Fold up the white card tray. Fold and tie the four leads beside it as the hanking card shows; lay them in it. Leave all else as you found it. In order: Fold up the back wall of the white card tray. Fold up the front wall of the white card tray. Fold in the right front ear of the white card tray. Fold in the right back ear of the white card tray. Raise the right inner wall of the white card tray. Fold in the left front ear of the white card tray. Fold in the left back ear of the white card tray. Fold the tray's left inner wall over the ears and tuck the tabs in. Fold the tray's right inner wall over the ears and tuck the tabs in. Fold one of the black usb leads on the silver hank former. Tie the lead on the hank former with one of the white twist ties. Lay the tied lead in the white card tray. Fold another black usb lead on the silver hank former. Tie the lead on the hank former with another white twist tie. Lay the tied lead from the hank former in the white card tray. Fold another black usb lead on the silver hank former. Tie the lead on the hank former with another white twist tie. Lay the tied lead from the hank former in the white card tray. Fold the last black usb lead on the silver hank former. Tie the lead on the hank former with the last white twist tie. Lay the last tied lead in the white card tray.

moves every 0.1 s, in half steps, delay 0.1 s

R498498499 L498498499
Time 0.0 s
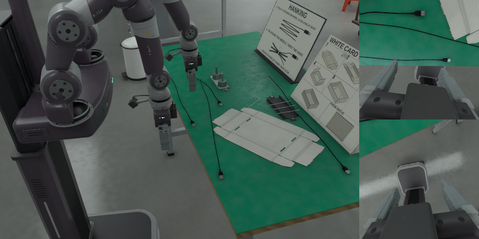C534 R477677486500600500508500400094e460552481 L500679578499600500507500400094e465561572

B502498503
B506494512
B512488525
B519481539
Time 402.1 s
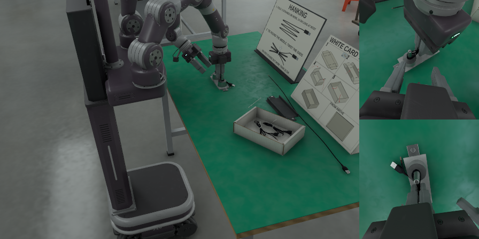C534 R535701635500600500403500475008e504591602 L520694643565568467454500411060e478585661

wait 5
R498492499 L497494532528488503496
R498488499 L496488565556476509500
R497484496 L490482571565472513500
Re497496496 L489486544542482510500e494472463
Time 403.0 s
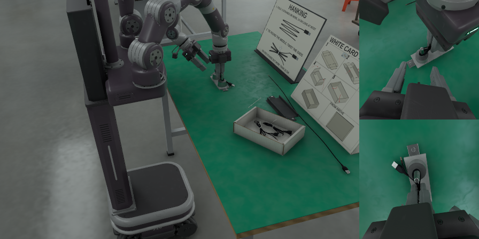C534 R535699635500600500403500475008e503590602 L520692653563577497465525410056e471579653

L494494517
L500500504
L500500500502498501500
hold
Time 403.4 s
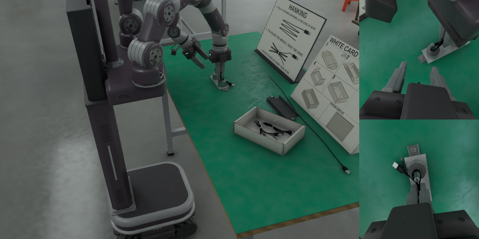C534 R535699635500600500403500475008e503590601 L519692655561579504467530411056e473577652

R496496498 L497496501
R498490499 L498492530509502509500
R500484500 L498486569518504523500
R498480499 L501480586517506533500
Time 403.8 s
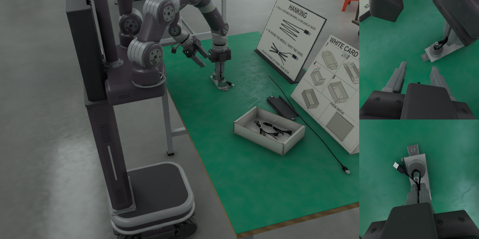C534 R535697635500600500403500475008e503589601 L519690662556583508464533413056e472574654

R498478499 L502478584512504538500
R498480499 L504482572507504535500
R499482497 L508486558502504530500
R499486497 L510486555502504526500
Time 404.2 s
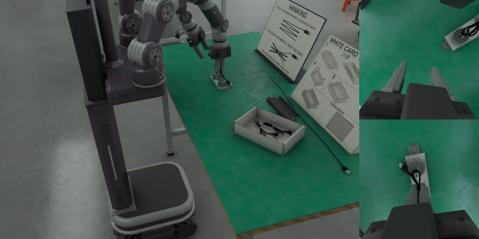C534 R535693635500600500403500475008e502586600 L520687678532594511452526416056e472570661

R498484499 L516488560502514528500
R498482499 L529488566501526530500
R498480499 L544490572500542531500
R500476500 L568492582501568532500
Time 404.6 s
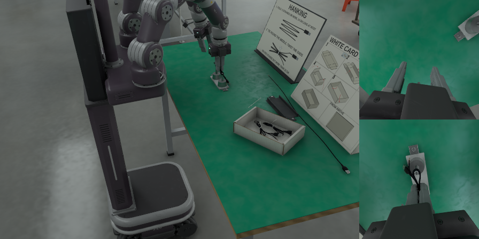C534 R535690635500600500403500475008e501584599 L528685692513599505429513431056e479572669

R500472500 L575494577498578530500
R500468500 L547496544498550517500
R497470501 L513496514502518505500
R495480497 L496496498503502499500
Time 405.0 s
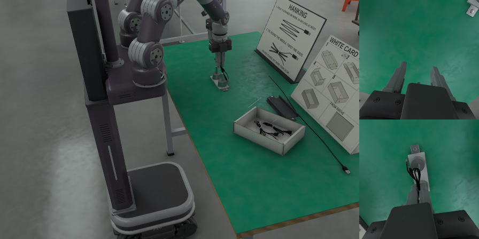C534 R535685635500600500403500475007e499581597 L537685701503600501411503455056e488580676

hold
hold
hold
L499498497
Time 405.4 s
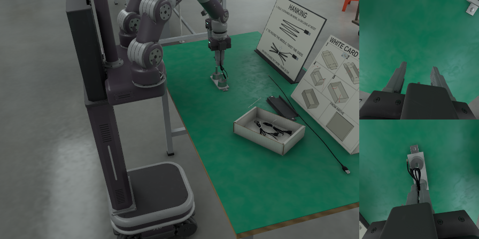C534 R535684635500600500403500475007e499581597 L537684701503600501411503455056e488580675

hold
L497496496
L497496496
hold
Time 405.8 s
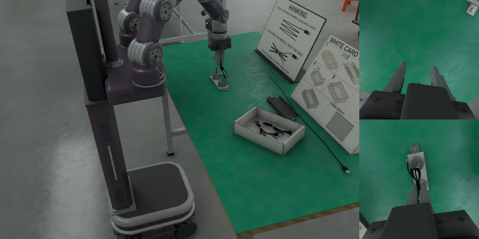C534 R535684635500600500403500475007e499581597 L536684700503600501411504455056e488580675

hold
R498490495
R505454473
R512418446500498500500
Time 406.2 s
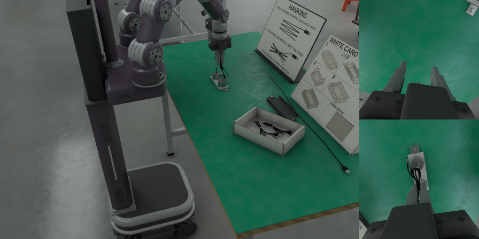C534 R536680633500600500403500475007e498578595 L536684701503600501411503455056e488580675

R522424413499494497500
R530452389497488496500
R538478373496484498500
R541492364495482497500
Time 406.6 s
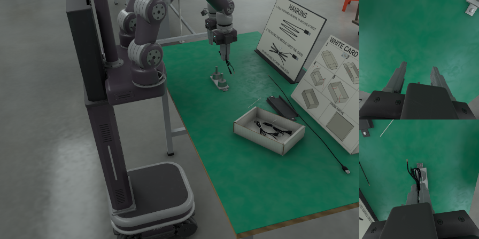C534 R542669613502600500405502468007e496569582 L536684700503600501411503455056e488580675

R543500360496480495500
R540500361496480495500
R540498361496480495500
R543498360494480495500
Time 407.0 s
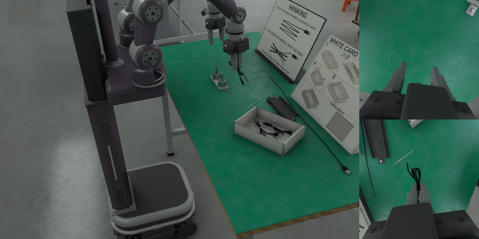C534 R552669581505600498412504453007e498567569 L536684700503600501411503455056e488580675

R543498360494480495500
R543500360494482495500
R543500360495482493500
R543500360494480495500
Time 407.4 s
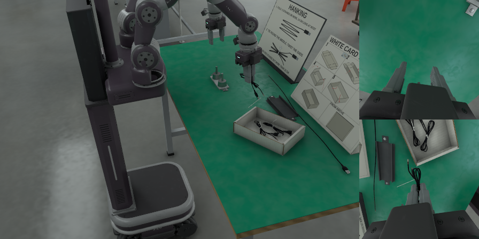C534 R561669556509600497418505443007e502568557 L536684700503600501411503455056e488580675

R542498362494480495500
R541500364496480495500
R540508370496482495500 L498498499
R537522384496482495500
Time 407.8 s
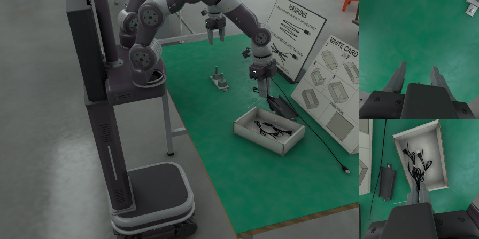C534 R570670529512599496427506432007e508573544 L536684700503600501411504455056e488580675

R526552419497488501500
R515580454501496507500
R500592487502500510500
R486590509503500511500
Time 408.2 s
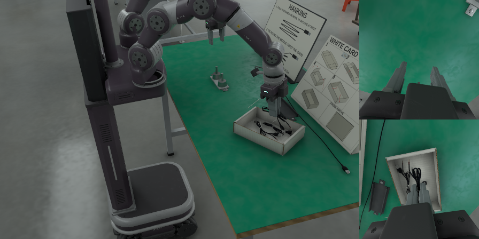C534 R574684517508600498430504428007e517585536 L537684700503600502411504455056e488580675

R471580526503500511500
R464570531502500510500
R468562527501500507500
R480552517501500503513
